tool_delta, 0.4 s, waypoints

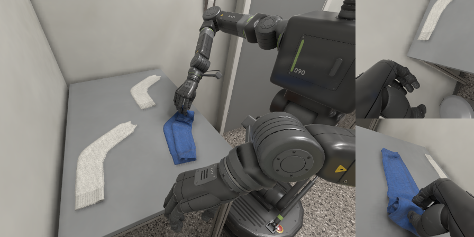R 36 474 654, -12 98 -19, -51 -22 -83, 1, tips 18 46 120, 21 63 126, 3 60 125, -12 55 122, -27 56 109. L 30 368 163, -3 98 -17, 98 0 -19, 31, tips 15 -24 124, 21 -70 125, 4 -70 125, -12 -70 122, -27 -72 109. Base. Camera 707, 0 62 78, 100 0 0

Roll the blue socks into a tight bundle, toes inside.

R501506495519501497499t504531480i499470487m502486493r500499500l500499500 L500500500t500500500m500500500r500500500l500500500 B500500500
